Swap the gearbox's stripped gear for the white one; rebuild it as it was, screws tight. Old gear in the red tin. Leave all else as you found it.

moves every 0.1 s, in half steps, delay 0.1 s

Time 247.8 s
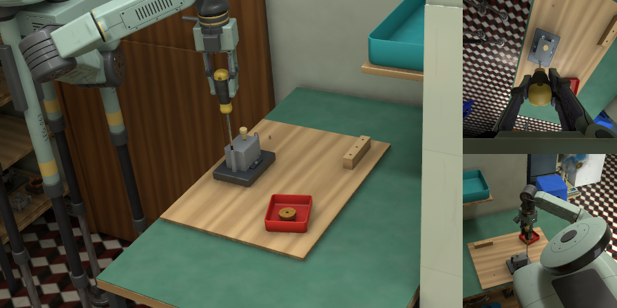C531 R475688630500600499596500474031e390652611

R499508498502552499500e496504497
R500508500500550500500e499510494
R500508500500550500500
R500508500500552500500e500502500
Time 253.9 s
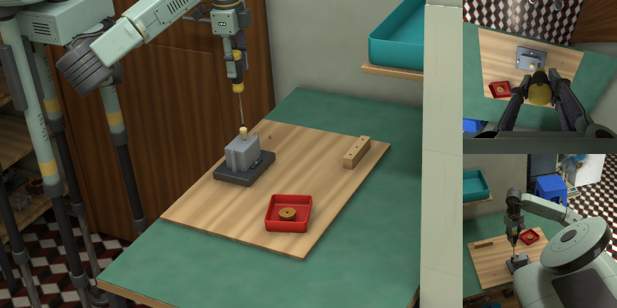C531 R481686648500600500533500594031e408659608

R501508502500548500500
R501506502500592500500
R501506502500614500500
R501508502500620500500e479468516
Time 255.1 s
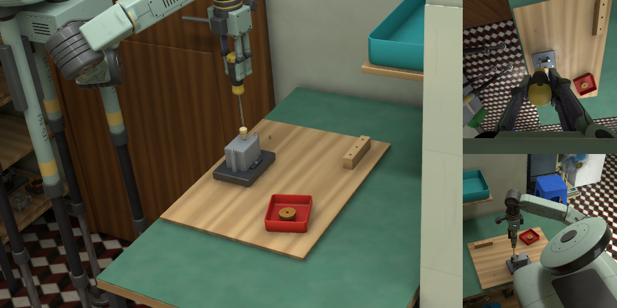C531 R482688649500600500568500426031e403652611

R501506497500622500500e496498500
R501506497500624500500e500508496
R501506497500622500500e500506496
R499506498500620500500e496504497
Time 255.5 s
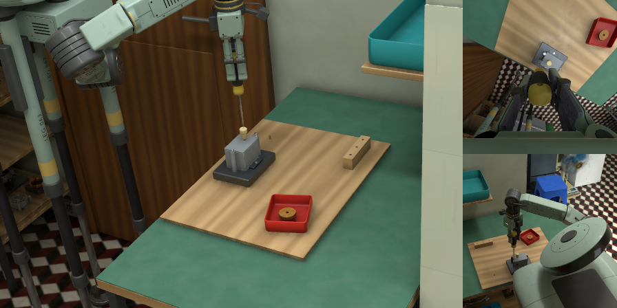C531 R482688648500600500485500401031e404651611

R498506497500622500500e495500498
R499506498500622500500e496504497
R499506498500622500500e497500499
R497506499500620500500e497502499
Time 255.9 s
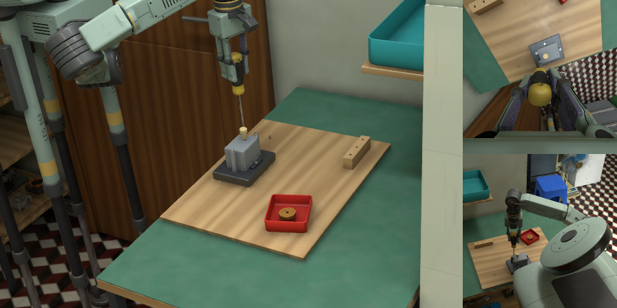C531 R482688648500600500415500447031e403651611

R497506499500620500500e496500500
R497506499500614500500e493494504
R500506500500574500500
R500506500
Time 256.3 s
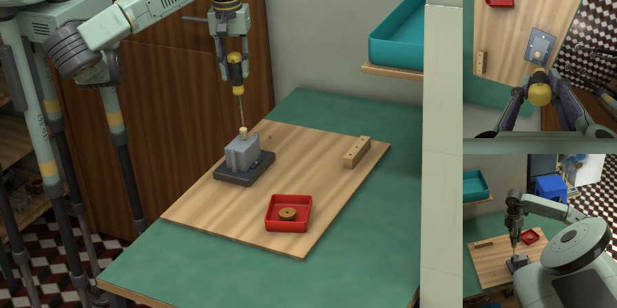C531 R481688648500600500404500529031e402651612

hold
hold
R500496500e505504497
R500488500
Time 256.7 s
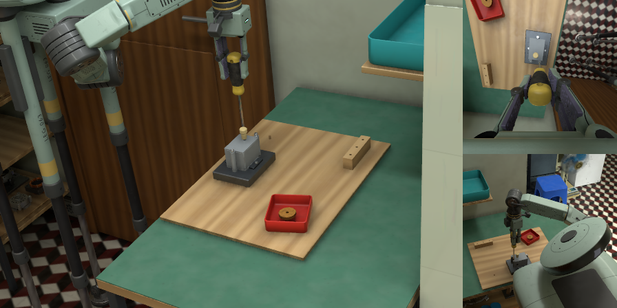C531 R481688648500600500409500541031e401650612

R500486500
R500490500500492500500
R502496499500452500500
R502500499500406500500
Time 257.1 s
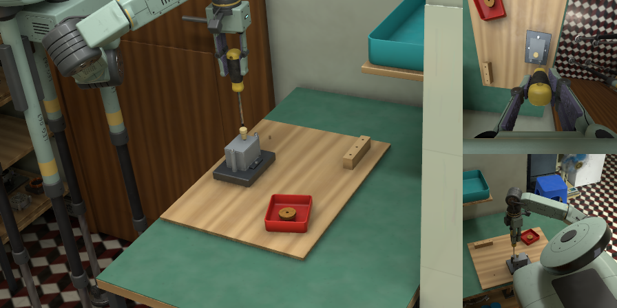C531 R481686648500600500407500536031e402650612

R502502499500380500500
R502500499500374500500e531540485
R502500503498376501500e512510498
R502500503498376501500e505500502
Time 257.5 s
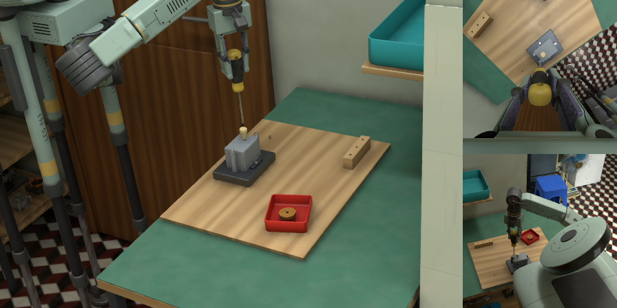C531 R482686647500600500411500454031e408659608

R501500502500378500500e507504501
R503500501501378502500e502502499
R501500502500378500500e497492504
R500498504500374500500e500498500
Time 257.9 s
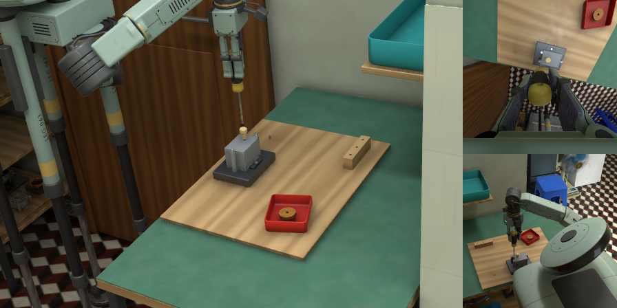C531 R482686648500600500480500402031e409659608

R499500503500378500500e503506498
R498500501500374500500e502502499
R498500501500374500500e495492503
R497498502500376500500e498498501
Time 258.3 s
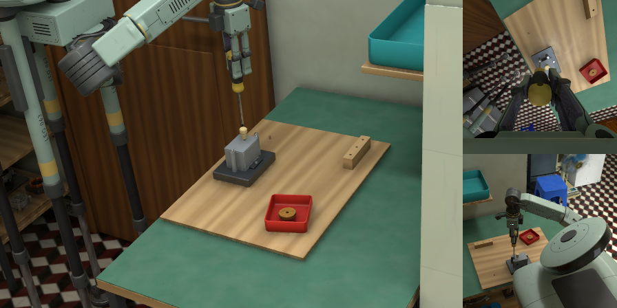C531 R482686648500600500563500423031e409659608

R497500502500376500500e503506498
R498500501500374500500e502504499
R497500499500376500500e497494502
R497500499500376500500e500500500
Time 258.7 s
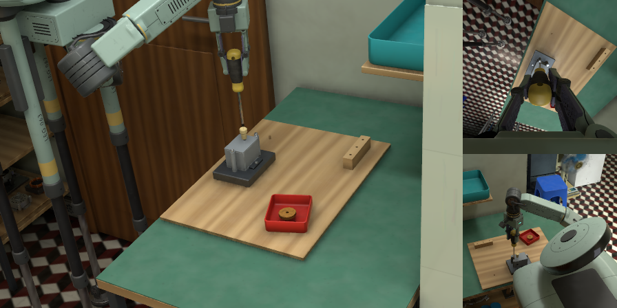C531 R481686649500600500600500502031e409660608

R498500497500378500500e503506498
R498500497500378500500e502504499
R499498498500378500500e497492504
R501498502498384501500e504502500
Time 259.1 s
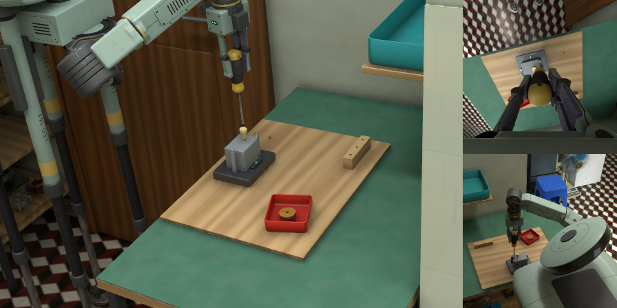C531 R481686648500600500561500579031e408660608

R501500502498426501500
R500500500500468500500
R499500498
hold
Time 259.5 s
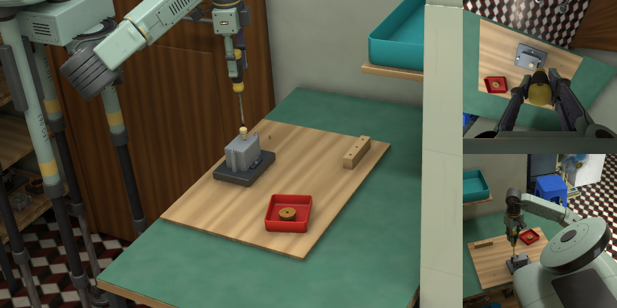C531 R481686648500600500521500598031e409661607

hold
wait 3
R498504501e492490502
R498508501e486486503
R498510501e489492501
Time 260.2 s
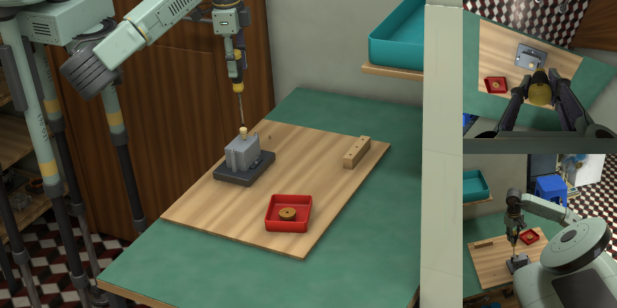C531 R481686648500600500522500598031e409661607

R501510502500508500500e494496501
R501508502500548500500e483478507
R499508503500594500500e471454518
R501510502500618500500e467448523
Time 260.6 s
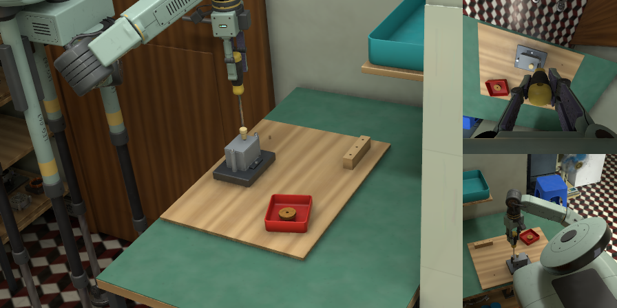C531 R481688649500600500534500594031e406658608

R504510500501626502500e484472513
R504510500501624502500e501498502
R501510502500626500500e504508495
R502510499500626500500e499504498
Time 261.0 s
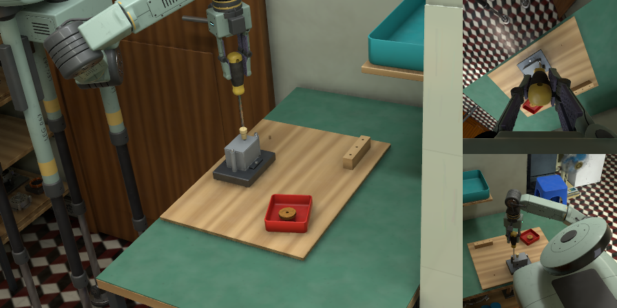C531 R481688649500600500594500535031e403651611

R502510499500624500500e502504499
R503510498501624502500e505508497
R503510498501624502500e502502499
R503510496501626502500e499500498
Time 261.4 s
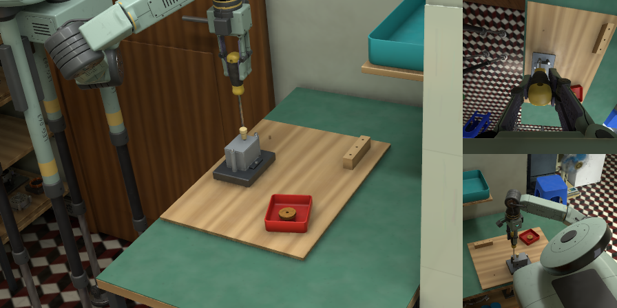C531 R482688649500600500586499449031e403651611

R501510497500626500500e501506497
R499510498500624500500e503512494
R503510496501624502500e503508496
R503510496501626502500e497496502
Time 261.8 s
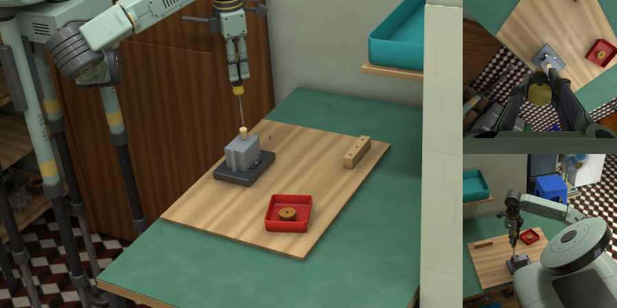C531 R482688649501600500514500401031e403652611

R501508497501626502500e496498500
R497508499500624500500e497506495
R497508499500626500500e497508495
R497508499500624500500e498508497
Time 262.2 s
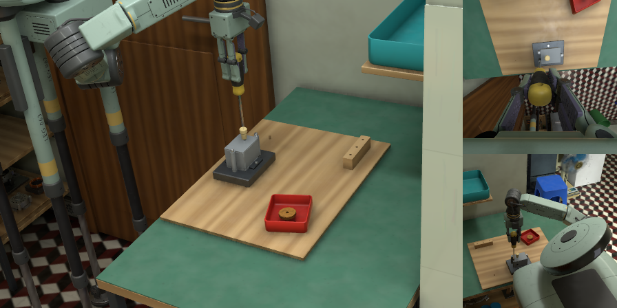C531 R482688648500600500432500427031e403651611

R499508498501626502500e496500500
R498508497503628501500e495500498
R496508497502616499500e485486506
R498508501500576500500e486484508
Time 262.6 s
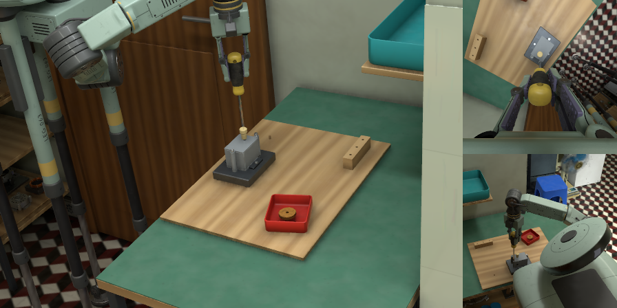C531 R481688648500600500400500507031e402651612

R499508503498530501500e496492505
R501508502e503500501
Re501504497
hold
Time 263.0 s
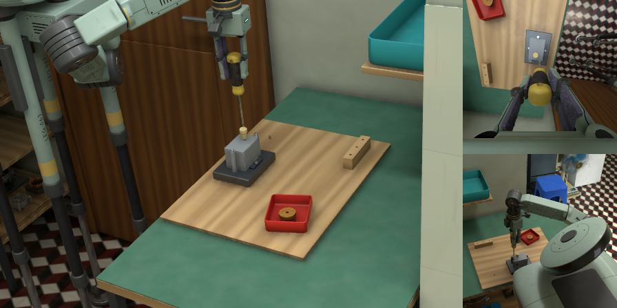C531 R481688648500600499408501540031e401648613

hold
R502498499501500502500
R502490499e509510495
R502488499
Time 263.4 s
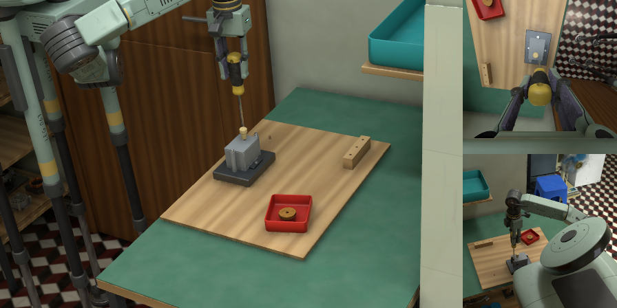C531 R481688648500600500408500540031e401648613

R500490500500492500500
R500496500500450500500
R502498499500404500500
R502502499500380500500e540562473
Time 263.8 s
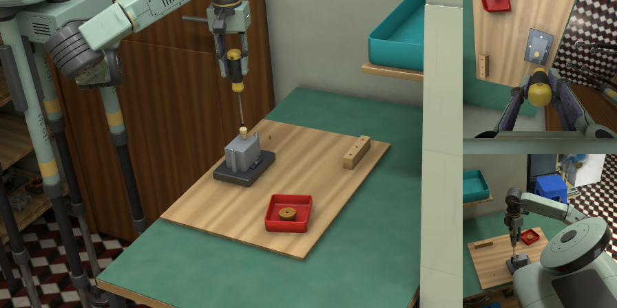C531 R481686648500600500402500518031e403651611

R503500501500376500500e527542483
R501500502500378500500e513516495
R500500500500376500500e501498502
R501500502500378500500e497492504
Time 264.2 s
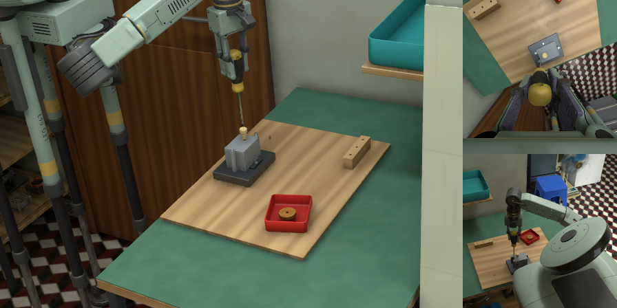C531 R482686648500600500425500434031e408660608

R501500502500378500500e501498502
R501500502500374500500e506504499
R501500502500374500500e502502499
R499500503500378500500e497494502
